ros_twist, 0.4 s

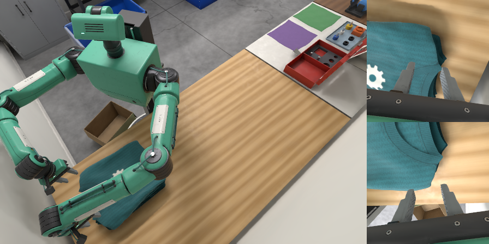R 588 -32 970, -17 10 -98, 85 -48 -20, 45. L 703 168 974, -18 10 -98, 84 -49 -21, 45. Base. Camera 650 608 1900, -46 -24 -86, -36 93 -7

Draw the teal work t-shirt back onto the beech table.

right_twist: {linear: {x: 0.001, y: 0.004, z: -0.078}, angular: {x: -0.02, y: -0.04, z: 0.02}}
right_gripper: {position: 0.045}
left_twist: {linear: {x: 0.012, y: -0.001, z: -0.080}, angular: {x: -0.02, y: -0.04, z: 0.01}}
left_gripper: {position: 0.045}
cmd_vel: {linear: {x: 0.000, y: 0.000}, angular: {z: 0.000}}
